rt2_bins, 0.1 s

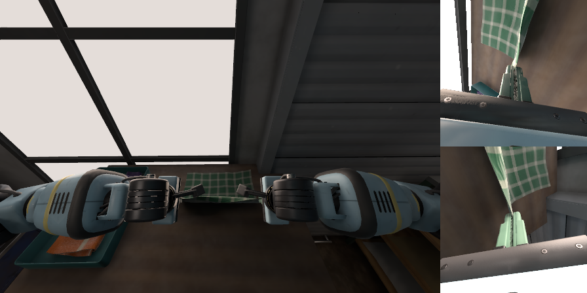R 455 -136 132, 54 1 -84, 84 0 54, 2. L 454 135 132, 54 0 -84, -84 0 -54, 3. Base. Head 0 38. Camera 187 0 553, 79 0 -61, 0 -100 0

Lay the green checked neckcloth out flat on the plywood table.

0 119 129 117 129 140 128 244 119 128 117 129 141 128 255 128 128 128 128 128
